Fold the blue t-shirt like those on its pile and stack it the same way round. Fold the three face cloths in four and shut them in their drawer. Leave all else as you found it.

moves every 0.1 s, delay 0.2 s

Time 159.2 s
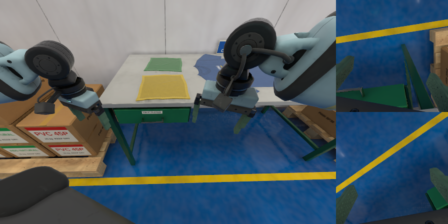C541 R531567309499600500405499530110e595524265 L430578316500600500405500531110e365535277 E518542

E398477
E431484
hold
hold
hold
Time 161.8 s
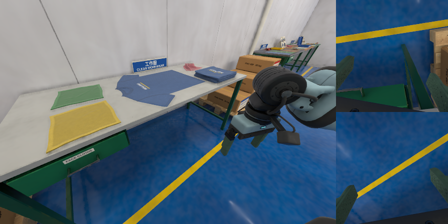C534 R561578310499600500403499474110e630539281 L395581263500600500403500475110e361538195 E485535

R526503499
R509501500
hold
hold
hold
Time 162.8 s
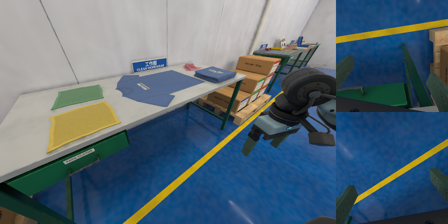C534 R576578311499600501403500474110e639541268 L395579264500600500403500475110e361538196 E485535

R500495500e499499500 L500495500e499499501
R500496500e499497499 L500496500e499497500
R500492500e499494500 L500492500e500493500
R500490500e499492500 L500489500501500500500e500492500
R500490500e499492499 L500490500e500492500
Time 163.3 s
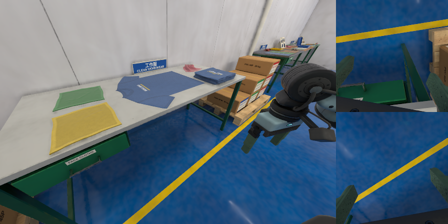C534 R576577311499600500403499474110e639543269 L394578264500600500403500475110e361540197 E485535

R500488500e499491500 L500488500e500490501
R500485500e499489500 L500485500e500489501
R500485500e499489500 L500486500e500489501
R500486500e499490500 L500487500e500489500
R500487500e499490500 L500486500e501489501
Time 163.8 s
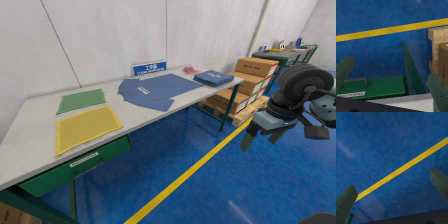C534 R575577313499600500403499474110e638545272 L394578266500600500403500475110e361542199 E485535

R500486500e499489500 L500486500e501490501
R500486500501500500500e499488499 L500486500e501489500
R500483501e499486500 L499483500e501486501
R500482500e498485500 L500482500e501485501
R500479500e498485501 L500479500e501484502
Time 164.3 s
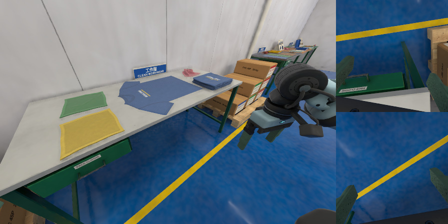C534 R575578316499600501403499474110e637547274 L393579269500600500403500475110e360544202 E485535

R500481500e498484501 L500481500e501484501
R500484500e499486500 L500484500e501486501
R500484500e498488501 L500484500e501488501
R500484500e499487500 L500484500e501487500
R500484500e499486500 L500484500e502487500
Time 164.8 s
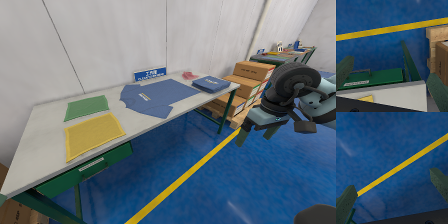C534 R574577318499600501403499474110e635549276 L393578271500600500403500475110e360546204 E485535

R500482500e498485500 L500482500e501485500
R500481500e498484500 L500481500e502483500
R500480500e498482499 L500480500e502483500
R500478500e498481499 L500479500e502482500
R500480500e498483499 L500480500e502483500
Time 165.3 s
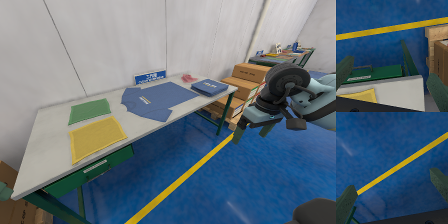C534 R573579322499600501403499474110e634553280 L392580275500600500403500475110e360549208 E485535

R500485500e498486499 L500485500e503487500
R500491501e498487497 L500490501e503488499
R500497501499500499500 Le503494500
R500501500 L500501500499500500500
Re499504501
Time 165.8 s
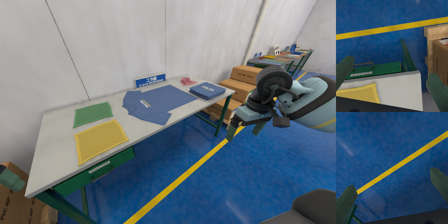C534 R571583328499600501403499474110e631556285 L390584281500600500403500475110e359554214 E485535

hold
hold
hold
hold
B502498501
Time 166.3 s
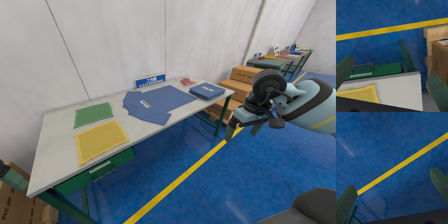C534 R571584328500600500403500474110e630557286 L390585281500600499403500475110e360554215 E485535

B504495502
B506492503
B508490504
B510488505
B511486506
B513483507
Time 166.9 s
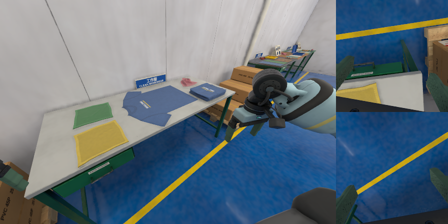C534 R571584328500600500403500474110e630557286 L390585281500600499403500475110e360554215 E485535

B515481507
B517479508
B519477509
B521474511
B522473511
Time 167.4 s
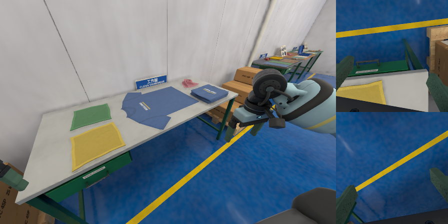C534 R571584328500600500403500474110e630557286 L390585281500600499403500475110e360554215 E485535

B523471512
B524470512
B526468513
B527466513
B528465514
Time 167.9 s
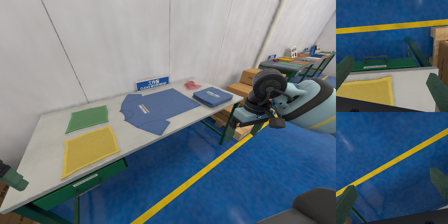C534 R571584328500600500403500474110e630557286 L390585281500600499403500475110e360554215 E485535

B529464515
B530463515
B531463515
B532462516
B532461516
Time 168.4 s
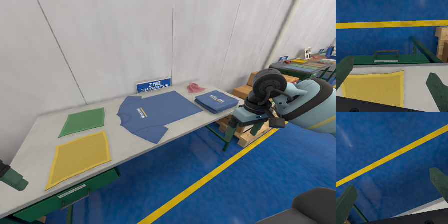C534 R571584328500600500403500474110e631557289 L390585281500600499403500475110e361554216 E485535

B532460516
B532460516
B532460516
B532460516
B532460516
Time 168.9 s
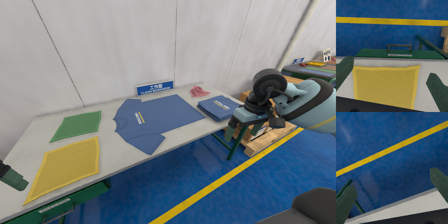C534 R571584328500600500403500474110e630557286 L390585281500600499403500475110e359554215 E485535

B532461516
B532462516
B531462516
B530462515
B530463515
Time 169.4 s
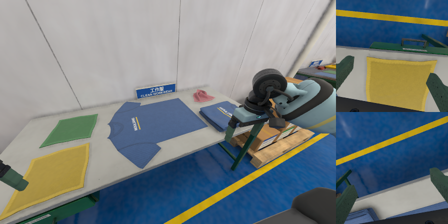C534 R571584328500600500403500474110e630557286 L390585281500600499403500475110e359554215 E485535

B529464514
B528466514
B526468513
B525469513
B524470512
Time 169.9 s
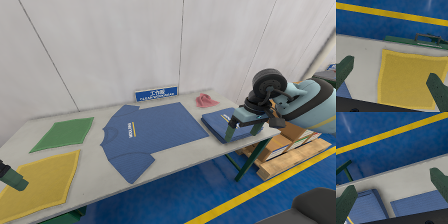C534 R571584328500600500403500474110e631557288 L390585281500600499403500475110e361554216 E485535

B523472511
B522473511
B520475510
B518478509
B516480508
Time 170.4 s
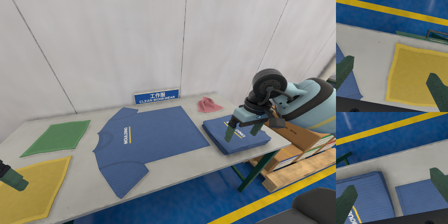C534 R571584328500600500403500474110e630557286 L390585281500600499403500475110e360554215 E485535

B514482507
B512484506
B511486506
B509489505
B507492503
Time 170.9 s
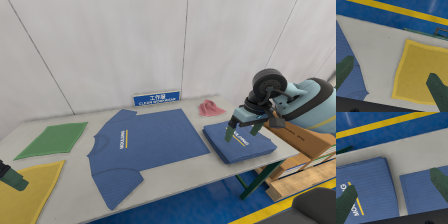C534 R571584328500600500403500474110e630557285 L390585281500600499403500475110e360554215 E485535

B505494502
B503496502
hold
hold
hold
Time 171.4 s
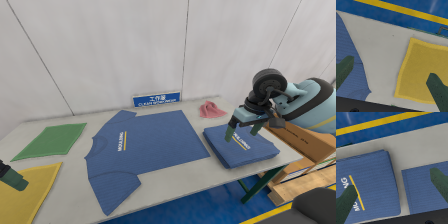C534 R571584328500600500403500474110e630557286 L390585281500600499403500475110e360554215 E485535

hold
hold
hold
E508511
E526534
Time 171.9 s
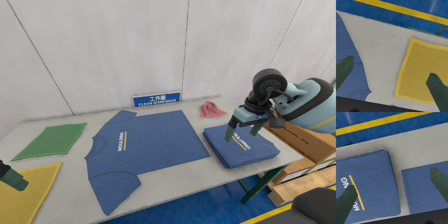C534 R571584328500600500403500474110e630557286 L390585281500600499403500475110e360554215 E485535

E546561
E557576
E550568
hold
hold
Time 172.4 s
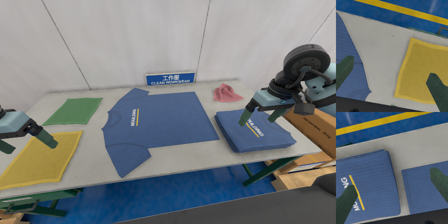C545 R586580319500600500401500489110e637553267 L399581299500600499401500490110e359550238 E494546

hold
hold
hold
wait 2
R499503503500503500500 L502503503500503500500
R498507507500506500495 L503507507500506500495
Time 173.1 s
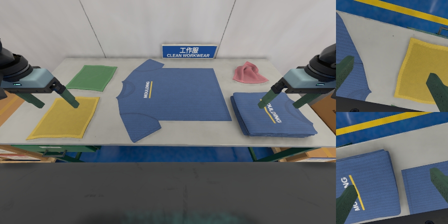C554 R595577311500600500400500500110e641550254 L407578312500600499400500500110e361547256 E500555

R498511510500509500500e498501505 L505510511500509500500
R497513513500512500497 L506512513500512500496
R497514515500514500500 L507515515500514500500
R496516516500515500496 L507516517500515500496
R496517517501515500500 L508517517500515500500
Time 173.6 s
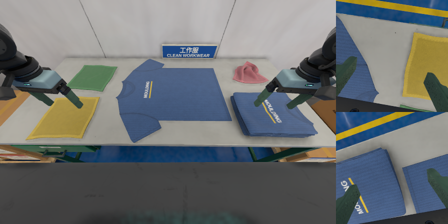C554 R594581315500600500401500513102e640551257 L409582316500600499401500513102e363549259 E500555

R497517517501515500496 L509517517501515500496
R497517517500515500500 L508517517501515500500
R496517517500516500497 L508516517500515500496
R496517517500516500500 L508516517500516500500
R496517516501515500496 L508516517501516500497
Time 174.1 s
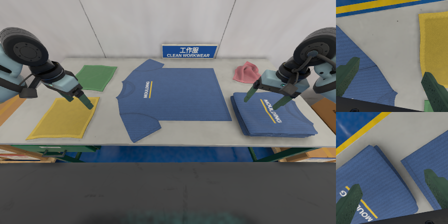C554 R592590324500600500408500540094e636555263 L414591325500600500409500541094e367554267 E500555

R496517516501515500500 L508516517501515500500
R496517516500515500496 L508516517500515500496
R497517517500515500500 L508517517500515500500
R497517518501516500497 L508517518500515500496
R496516517501516500500 L508516517501515500500
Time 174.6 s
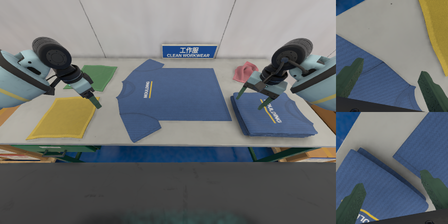C554 R590599333500600500424500565083e631560269 L418600334500600499424500566083e373558274 E500555

R496516517500515500496 L508516517501515500497e511502511
R496517517500515500500 L508516517500515500500
R497517517501515499496 L508516518500516500496
R497518516501515499500 L508517517501516500500
R496516517500516500496 L508517517501515500496
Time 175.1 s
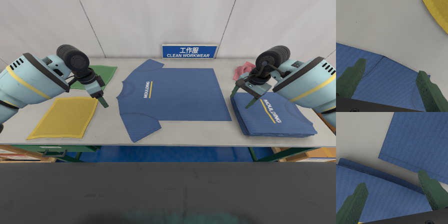C554 R588609343499600500446500584076e625565275 L422609344500600499446500584076e380561280 E500555

R496516517500516500500 L508516517501515500500
R496516517501515500497 L508516517500515500497
R497517517501515500500 L508517517500515500500
R497517516500515500497 L508516517501515500497
R497515515500514500500 L507515516501514500500
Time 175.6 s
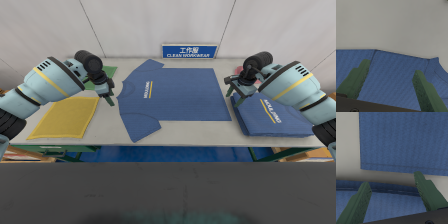C554 R586619352500600500476500597065e616569282 L427619354500600499476501597065e390565288 E500555

R497513514501513500500 L507513514500513500500
R497511512501510500500 L506511511500510500500
R498509508500507500500 L504508508501507500500
R499504504500504500500 L501504504501504500500
R499501501501501500497 L500501501500501500497
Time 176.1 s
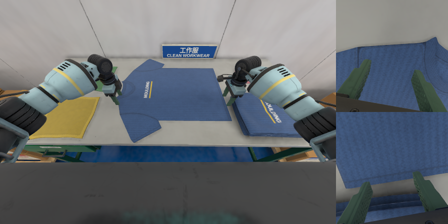C554 R584627359500600500499500600062e609572286 L431627361500600499499501600062e397567292 E500555

R500499500501500500497 L500500500500500500500
hold
hold
hold
R500503500 L500503500
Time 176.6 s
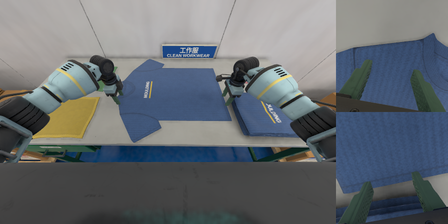C554 R584627360500600500501500600059e609572286 L431627362500600500501500600059e398567292 E500555

R501506500 L500506499
R501510500 L500509499
R501511500 L499510499
R501513500 L499512499
R502514500 L499514499
R502513499 L500514499
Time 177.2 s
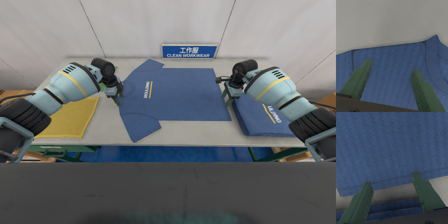C554 R584631360500600500501500600059e609573286 L431631361500600500501500600059e398568292 E500555

R501511499 L500512499
R501509500 L500509500
R501508500 L500507499
L500504499
hold
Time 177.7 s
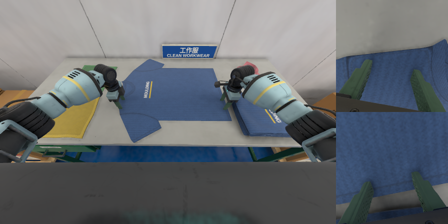C554 R585638360500600500501500600059e608575286 L430638361500600500501500600059e399571291 E500555

hold
R500502500 L500502500
R500505500 L500505500
hold
hold
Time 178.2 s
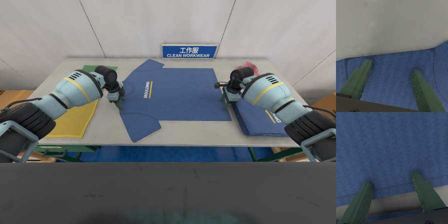C554 R585639360500600500501500600059e607576286 L430639361500600500501500600059e399572291 E500555

hold
hold
R500502500 L500502501
R500503500 L500504501
L500504500
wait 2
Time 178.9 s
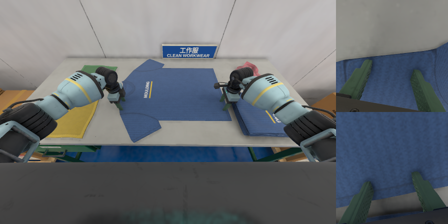C554 R585639360500600500501500600059e607576286 L430640361500600500501500600059e400572292 E500555

R499503500500500500494 L500503500500500500494
hold
R500503500
hold
R500503500499500500494 L500503500500500500494
hold
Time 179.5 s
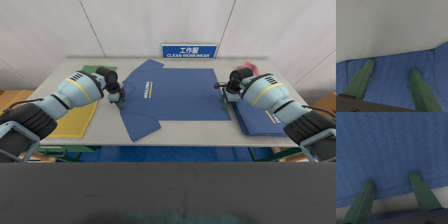C554 R585639360500600500501500600053e607576286 L431640361500600500501500600053e400572292 E500555

hold
hold
R500503500500500500494 L499503500499500500494
hold
hold
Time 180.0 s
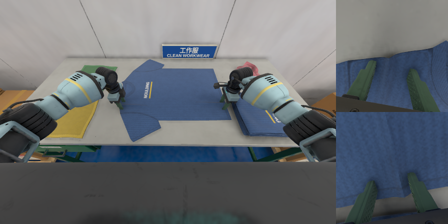C554 R585639360500600500501500600042e607576286 L431640361500600500501500600042e400572292 E500555

hold
R501503499500500500494 L500503500500500501493
hold
hold
hold
R501503500499500499494 L499503499500499500494
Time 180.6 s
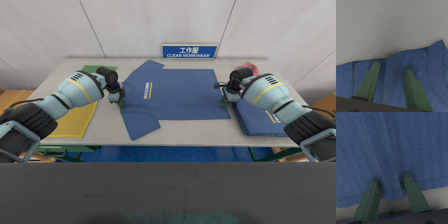C554 R585639360500600501501499600035e607576286 L431640361500600500502500600035e400572292 E500555

hold
hold
hold
R501503499500500500493 L500503500499500500494
hold
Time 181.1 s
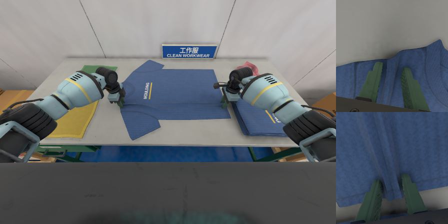C554 R585639360500600500501500600029e607576286 L431640361500600501501499600029e400572291 E500555

hold
hold
R501503500499500500495 L499503499500500500494
hold
hold
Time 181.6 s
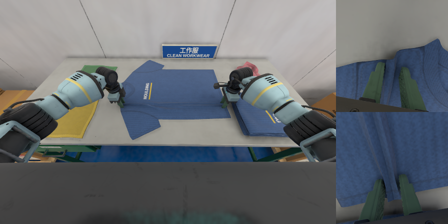C554 R585639360500600500501500600018e607576286 L431640361500600500501500600017e400572292 E500555

hold
R501503499500501500493 L500503500499500500494
hold
hold
hold
R501503500500500499497 L499503499500500501496
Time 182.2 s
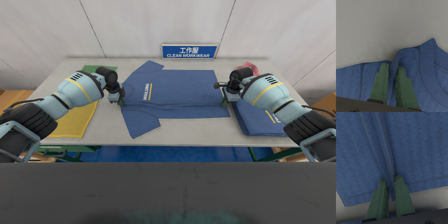C554 R585639360500600500501500600011e607576286 L431640361500600500501500600012e400572292 E500555

R501503500500500499497
R501503500499500500500
hold
hold
hold
